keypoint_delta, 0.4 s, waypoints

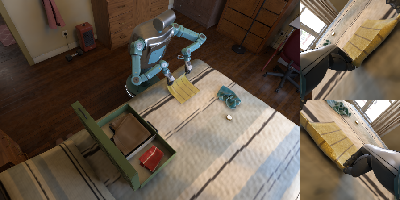R 287 1333 1241, -3 100 2, 75 3 -66, 0, tips 16 33 124, 25 44 124, 5 46 125. L 470 1333 1402, -2 100 3, -49 -4 87, 0, tips 15 -44 125, 21 -54 127, 5 -43 123. Base. Camera 1409, 6 79 61, 100 -7 0

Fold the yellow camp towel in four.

R506489490500499503500499503t501518494i494491496m500495497 L507489490498499504498499504t502480492i498515494m500503499 B500500500
